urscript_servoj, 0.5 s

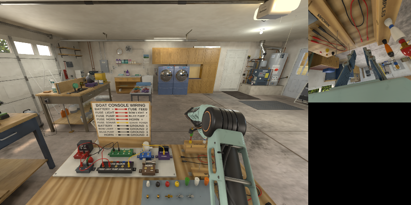R joints 14 45 9 73 -50 71 -71, 607 -269 166, -7 -64 -77, 99 -10 -1, 30. Torso joints 324. Base. Camera 13 136 681, 94 1 -34, 1 -100 0
servoj([0.2395, 0.7839, 0.1504, 1.2686, -0.8677, 1.2336, -1.2406])
rq_move(200)
set_torso([0.324])
set_base([0.000, 0.000, 0.0000])

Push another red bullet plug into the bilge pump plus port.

servoj([0.2386, 0.7837, 0.1501, 1.2690, -0.8684, 1.2341, -1.2395])
set_base([0.000, -0.044, -0.0001])
